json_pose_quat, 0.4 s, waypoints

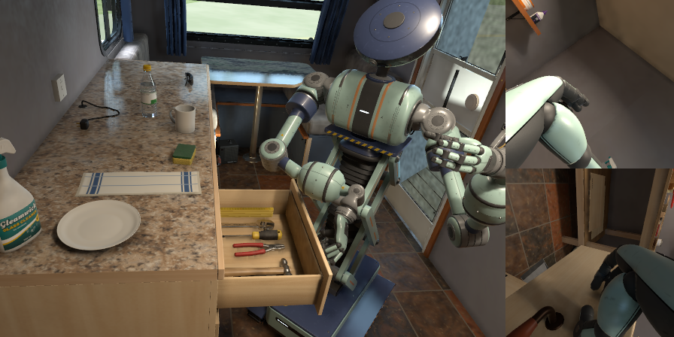R 513 91 80, 57 -58 -58, 58 78 -22, 14, tips 19 27 106, 18 68 108, 6 43 75, -10 40 66. L 537 300 550, 35 -93 13, -90 -37 -22, 96, tips 15 12 123, 21 -106 124, 4 -106 125, -13 -107 122. Camera 1340 406 858, -71 -49 -51, -61 79 9
{"right": {"position": [0.513, 0.091, 0.080], "rotation": [0.396, 0.231, 0.858, -0.233], "gripper": 0.014, "thumb": [0.019, 0.027, 0.106], "index": [0.018, 0.068, 0.108], "middle": [0.006, 0.043, 0.075], "ring": [-0.010, 0.040, 0.066]}, "left": {"position": [0.537, 0.300, 0.550], "rotation": [0.356, 0.499, -0.431, 0.662], "gripper": 0.096, "thumb": [0.015, 0.012, 0.123], "index": [0.021, -0.106, 0.124], "middle": [0.004, -0.106, 0.125], "ring": [-0.013, -0.107, 0.122]}}

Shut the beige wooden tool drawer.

{"right": {"position": [0.566, 0.036, 0.079], "rotation": [0.396, 0.232, 0.857, -0.234], "gripper": 0.015, "thumb": [0.016, 0.026, 0.107], "index": [0.018, 0.068, 0.107], "ring": [-0.010, 0.040, 0.065]}, "left": {"position": [0.538, 0.300, 0.550]}}
